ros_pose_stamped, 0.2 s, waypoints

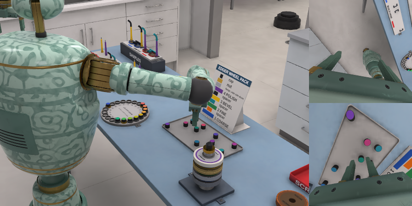R 427 -438 55, 0 0 -100, 98 19 0, 32. L 394 483 336, 0 0 -100, 23 -97 0, 110. Base. Camera -941 -879 911, 80 37 -47, 42 -91 0
right_pose: {position: {x: 0.4266, y: -0.4384, z: 0.0551}, orientation: {x: -0.636, y: -0.772, z: 0.000, w: 0.003}}
right_gripper: {position: 0.0324}
left_pose: {position: {x: 0.3943, y: 0.4828, z: 0.3364}, orientation: {x: 0.993, y: 0.116, z: -0.001, w: 0.000}}
left_gripper: {position: 0.1100}
base: {forward: 0.0000, left: 0.0000, turn_left: 0.000}

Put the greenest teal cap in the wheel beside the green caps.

right_pose: {position: {x: 0.4290, y: -0.4452, z: 0.0487}, orientation: {x: -0.629, y: -0.777, z: 0.000, w: 0.003}}
left_pose: {position: {x: 0.3942, y: 0.4831, z: 0.3363}, orientation: {x: 0.993, y: 0.116, z: 0.000, w: 0.000}}
base: {forward: 0.0000, left: 0.0001, turn_left: 0.000}
